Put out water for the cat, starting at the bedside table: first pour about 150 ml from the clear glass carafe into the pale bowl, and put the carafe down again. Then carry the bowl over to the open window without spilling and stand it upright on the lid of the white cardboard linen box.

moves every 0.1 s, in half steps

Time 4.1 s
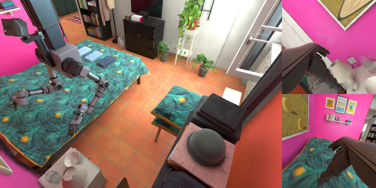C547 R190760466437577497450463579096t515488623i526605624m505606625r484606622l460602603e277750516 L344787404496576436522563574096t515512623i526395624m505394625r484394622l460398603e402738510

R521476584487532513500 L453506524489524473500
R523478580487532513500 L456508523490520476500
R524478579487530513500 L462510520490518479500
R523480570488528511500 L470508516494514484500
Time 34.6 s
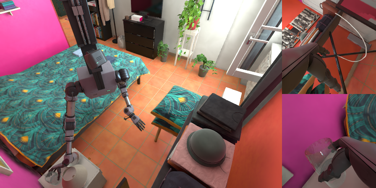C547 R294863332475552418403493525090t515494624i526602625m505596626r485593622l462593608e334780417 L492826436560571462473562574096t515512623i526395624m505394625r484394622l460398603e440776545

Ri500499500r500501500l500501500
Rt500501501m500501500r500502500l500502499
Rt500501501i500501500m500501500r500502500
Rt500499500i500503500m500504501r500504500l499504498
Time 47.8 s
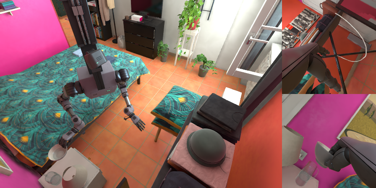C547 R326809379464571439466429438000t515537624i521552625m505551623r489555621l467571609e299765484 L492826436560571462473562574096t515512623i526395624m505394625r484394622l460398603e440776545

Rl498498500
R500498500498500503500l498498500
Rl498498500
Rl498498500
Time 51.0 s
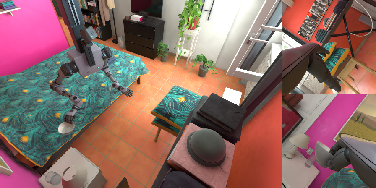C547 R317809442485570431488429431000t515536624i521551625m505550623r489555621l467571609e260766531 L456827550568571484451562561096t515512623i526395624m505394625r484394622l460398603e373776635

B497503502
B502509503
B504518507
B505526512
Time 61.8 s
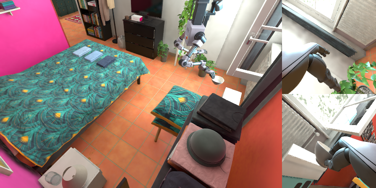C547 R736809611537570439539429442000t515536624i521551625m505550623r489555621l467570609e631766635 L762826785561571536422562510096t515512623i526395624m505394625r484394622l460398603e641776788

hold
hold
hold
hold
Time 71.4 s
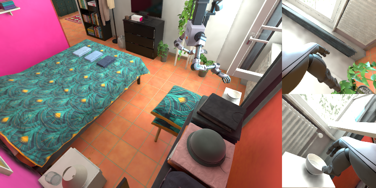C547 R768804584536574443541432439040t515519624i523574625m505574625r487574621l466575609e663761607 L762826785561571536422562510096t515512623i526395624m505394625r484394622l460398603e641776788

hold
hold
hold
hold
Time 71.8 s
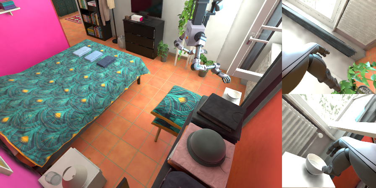C547 R768804584536574443541432439040t515519624i523574625m505574625r487574621l466575609e663761607 L762826785561571536422562510096t515512623i526395624m505394625r484394622l460398603e641776788

done
